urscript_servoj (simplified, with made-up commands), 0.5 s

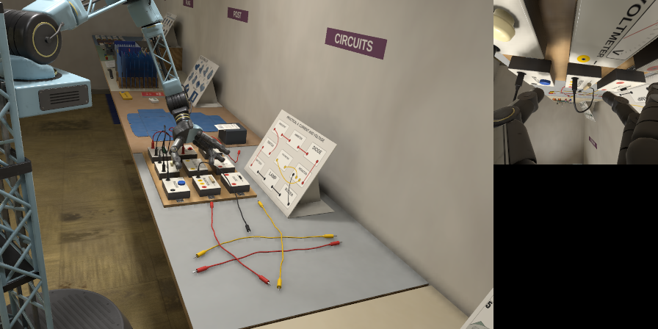R joints -22 68 -20 106 -36 42 64, 564 -151 94, -28 -72 -63, 94 -35 -1, 109, tips 0 -71 175, 30 124 157, 0 61 178, -30 125 157. Torso joints 708. Base. Camera -431 -1201 712, 72 58 -39, 65 -75 8
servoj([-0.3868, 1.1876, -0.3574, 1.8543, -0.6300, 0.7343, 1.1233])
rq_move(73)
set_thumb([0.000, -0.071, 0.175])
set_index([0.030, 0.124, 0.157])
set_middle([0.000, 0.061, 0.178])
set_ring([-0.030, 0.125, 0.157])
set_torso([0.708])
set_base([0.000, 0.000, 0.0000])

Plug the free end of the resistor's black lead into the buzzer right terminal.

servoj([-0.2130, 0.9591, -0.2350, 2.0218, -0.5795, 0.5636, 0.9550])
rq_move(88)
set_thumb([0.000, -0.063, 0.176])
set_ring([-0.030, 0.124, 0.158])
set_base([0.000, 0.000, 0.0001])
